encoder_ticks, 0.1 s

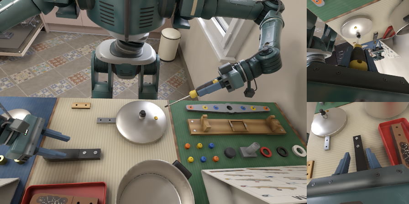R joints 50 55 -63 89 -62 63 -76, 470 -181 71, -1 77 -63, 100 1 0, 44. L joints 49 92 -57 120 -44 63 72, 333 254 192, 0 -77 -64, 85 -34 40, 31. Torso joints 409. Base. Camera 725 3 584, -64 16 -75, 8 99 13
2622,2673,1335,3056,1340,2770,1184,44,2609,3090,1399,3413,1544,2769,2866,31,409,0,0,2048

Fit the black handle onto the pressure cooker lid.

2604,2662,1334,3042,1339,2757,1162,52,2609,3090,1399,3413,1545,2770,2866,0,409,0,0,2048
